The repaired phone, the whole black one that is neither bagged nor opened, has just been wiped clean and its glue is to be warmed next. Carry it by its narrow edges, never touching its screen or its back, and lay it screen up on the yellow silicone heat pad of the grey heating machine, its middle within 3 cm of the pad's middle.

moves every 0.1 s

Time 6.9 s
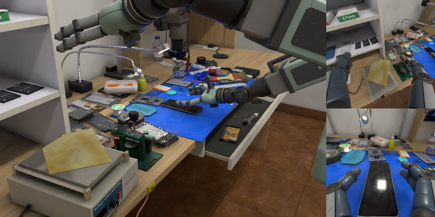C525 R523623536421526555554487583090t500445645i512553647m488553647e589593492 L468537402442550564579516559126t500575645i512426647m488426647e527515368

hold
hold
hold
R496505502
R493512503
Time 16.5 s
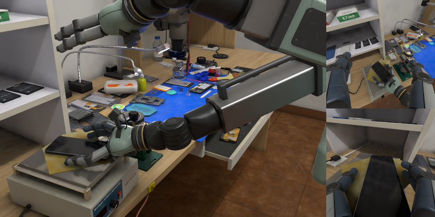C525 R450604414406526521519488597100t500437645i512554647m488556647e530581410 L468537402442550564579516559126t500575645i512426647m488426647e527515368

R502483499t500496499
R507468498t500500499
R515458497t500508501
R523455496t500509502
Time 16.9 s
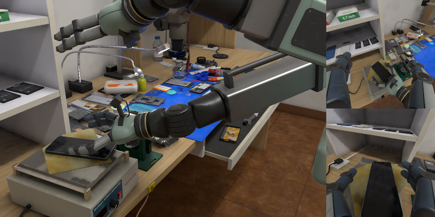C525 R453594413406526521519487597099t500438644i512554647m488555647e532574409 L468537402442550564579516559126t500575645i512426647m488426647e527515368

R528458495t500508502
R527467495
R521476496
R512486498t500501500
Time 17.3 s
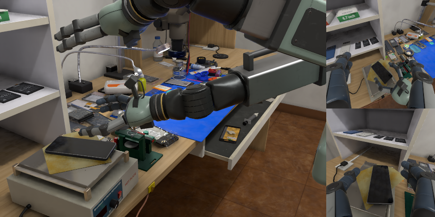C525 R461583411406526521518487597093t500444646i512554647m488555647e541564408 L468537402442550564579516559126t500575645i512426647m488426647e527515368

R506493499
R502498500
hold
hold
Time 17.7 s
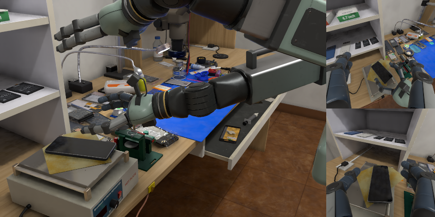C525 R462582411406526521519487597093t500444646i512554647m488555647e542562408 L468537402442550564579516559126t500575645i512426647m488426647e527515368

hold
hold
hold
hold
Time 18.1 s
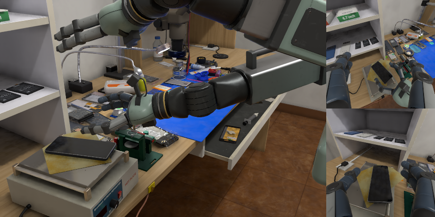C525 R462582411406526521519487597093t500444646i512554647m488555647e542562408 L468537402442550564579516559126t500575645i512426647m488426647e527515368

hold
hold
hold
hold
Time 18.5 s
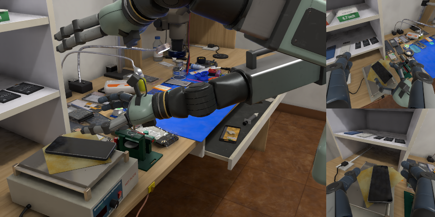C525 R462582411406526521519487597093t500444646i512554647m488555647e542562408 L468537402442550564579516559126t500575645i512426647m488426647e527515368

done
